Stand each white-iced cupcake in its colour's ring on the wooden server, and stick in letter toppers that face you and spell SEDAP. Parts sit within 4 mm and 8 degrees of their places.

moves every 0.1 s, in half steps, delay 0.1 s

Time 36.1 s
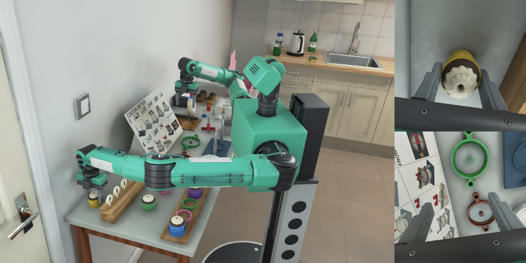C528 R493677655500600499596500472077e560657709 L405729519500600500596500472049e481654468

L506428499
L523402505e507446485
L547400510e511436476
L572400518e520428463
L594408527e523434460
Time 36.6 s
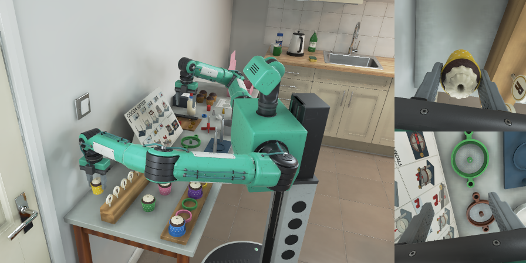C528 R493677655500600499596500472077e560656709 L411709521500600500596500472049e483644463

L614426533e525440460
L625450538e524452464
L633478539e521462472
Re490506500 L634498542e516472481
L634512542e510482490
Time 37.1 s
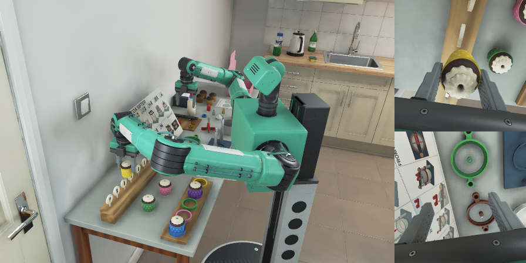C528 R493677655500600499596500472077e560656709 L441696531499600500596501472049e490628452

L634518542e506484499
L637522540e502486509
L635524540e498488520
L634526542e493492531
L634528542500500500500e491490543
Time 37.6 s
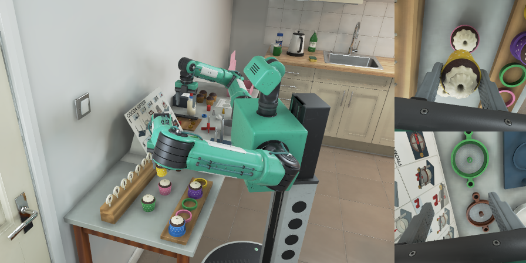C528 R493677655500600499596500472077e560657709 L475701542499600500596501472049e492623452

L634530542e488490555
L630528541e486492564
L619526536e487494569
L600528530500500498500e487498567
L564540518e487512552
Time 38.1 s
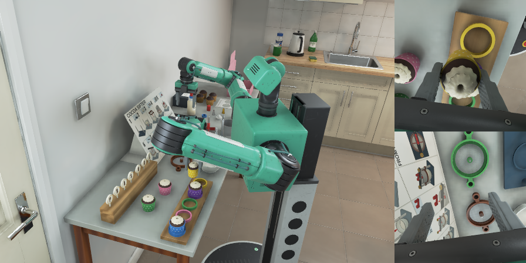C528 R493677655500600499596500472077e559657709 L508709553499600500596501472049e490619467

L529548508
R501498496 L508534500
L502512498
hold
hold
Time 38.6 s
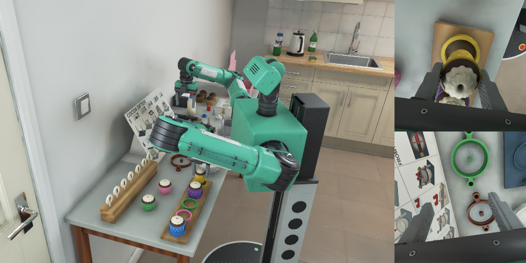C528 R493677654500600500596500472077e559657709 L514717555500600500596500472049e487622474

hold
hold
hold
L502500500
L502500500
hold
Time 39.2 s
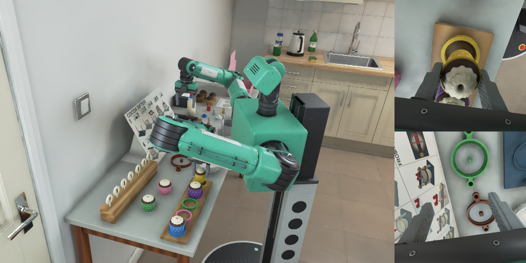C528 R493677654500600499596500472077e559657709 L514717555500600500596500472049e487623475

hold
L502504502
L503510507
L503516507
L503518503
L502522498
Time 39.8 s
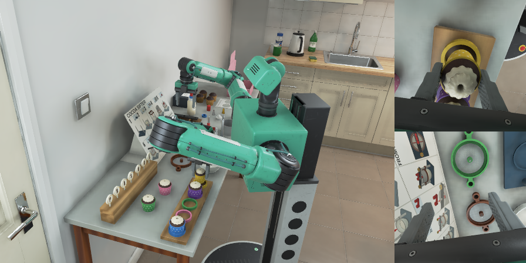C528 R493677654500600499596500472077e559657709 L514719556500600500596500472049e486624477

L502522498
L502518498
L502508498500500500528
L502502498
hold
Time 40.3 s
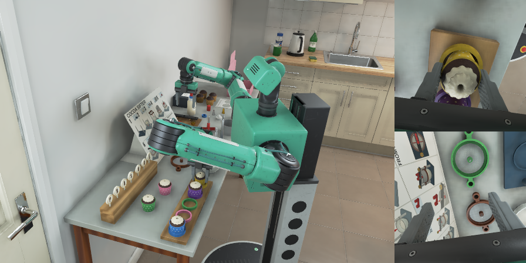C528 R493677654500600499596500472077e559657709 L514724557500600500596500472055e485627478

hold
hold
hold
L502464498
L498432498e516460481
L483430492
